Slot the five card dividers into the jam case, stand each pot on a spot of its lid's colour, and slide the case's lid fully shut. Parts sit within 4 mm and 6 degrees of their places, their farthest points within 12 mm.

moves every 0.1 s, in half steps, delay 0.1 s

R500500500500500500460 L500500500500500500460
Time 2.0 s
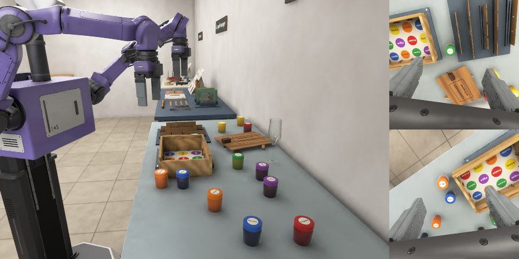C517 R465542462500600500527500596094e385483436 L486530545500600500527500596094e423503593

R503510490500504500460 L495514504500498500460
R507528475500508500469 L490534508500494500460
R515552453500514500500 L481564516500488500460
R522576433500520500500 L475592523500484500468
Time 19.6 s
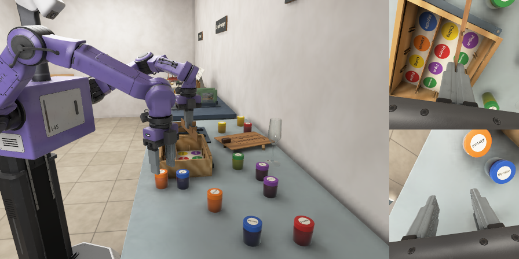C517 R478584424500600500563500577051e401496424 L496577500499600500597501524002e446517568

L510516429497532499500
L507530458499520498500
L503538481
L501532493500504500500
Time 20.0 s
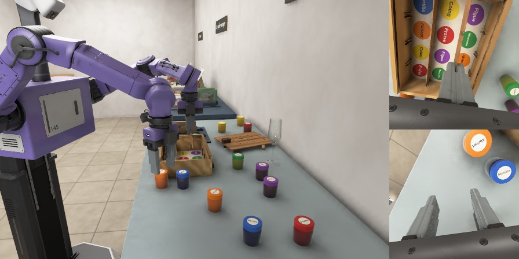C517 R478584424500600500563500577051e401497424 L497581491500600500599500510002e449520560

hold
hold
hold
hold
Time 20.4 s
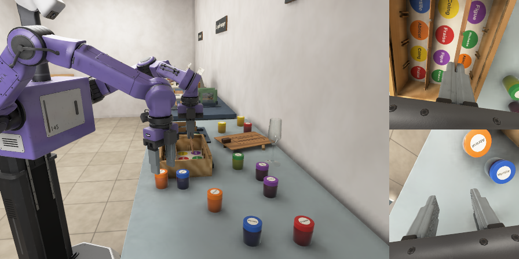C517 R478584424500600500563500577051e401497424 L497583491500600500600501509002e449521559

L501508502
L501520502
L501532502
L500542500501500497500
L500546500e508524503
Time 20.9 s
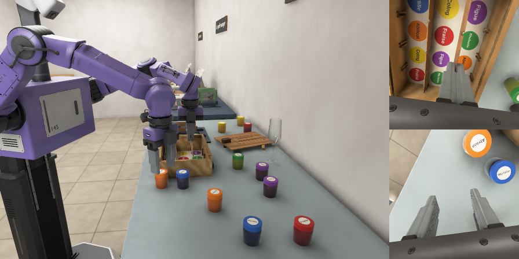C517 R478584424500600500563500577051e401497424 L497587491500600500600500510002e450522559

L500548500
L500548500
L500548500
L500542500
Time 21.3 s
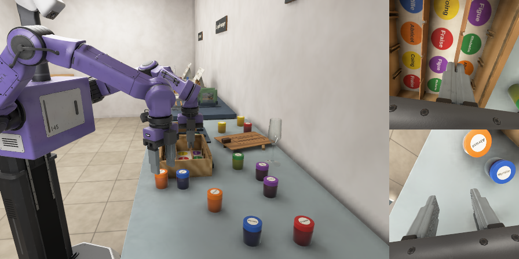C517 R478584424500600500563500577051e401496424 L497594491500600500600500510002e451525560

L498536501
L498530501
L500528500
L500526500
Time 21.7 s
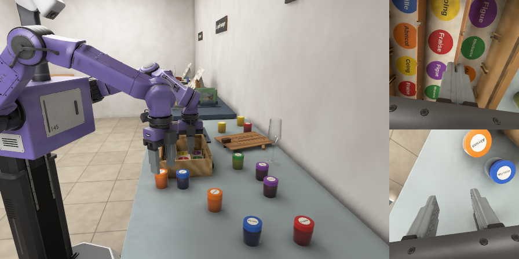C517 R478584424500600500563500577051e401496424 L497600491501600500600499509002e451527559

L500524500
L500516500
hold
hold
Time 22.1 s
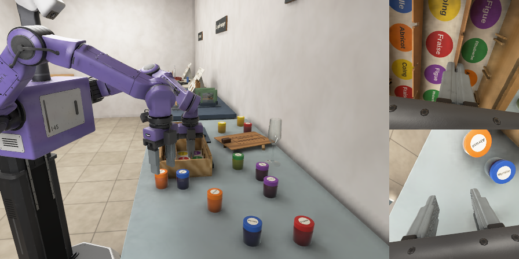C517 R478584424500600500563500577051e401496424 L497603491501600500600499510002e452529559

L500506500
hold
hold
L500504500
L500502500501500502512
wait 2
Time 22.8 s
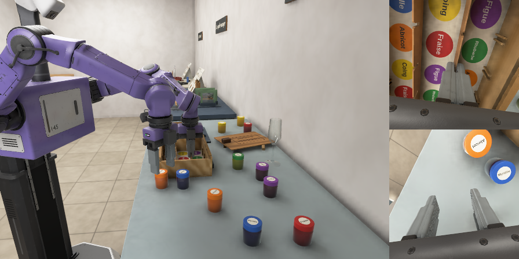C517 R478584424500600500563500577051e401497424 L497604491500600500600500510014e452529559

hold
L498490501
L500456500e496488506
L500420500
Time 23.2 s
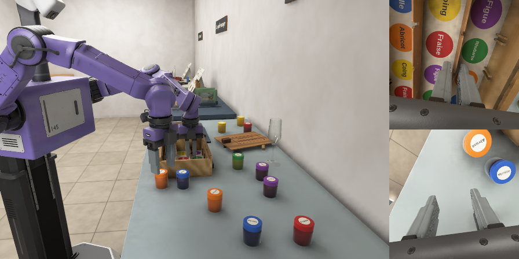C517 R478584424500600500563500577051e401496424 L497603491500600500600500510014e452529559

L500398500
L498402501500498500500
L496428510500492500500
L492460523500482500500
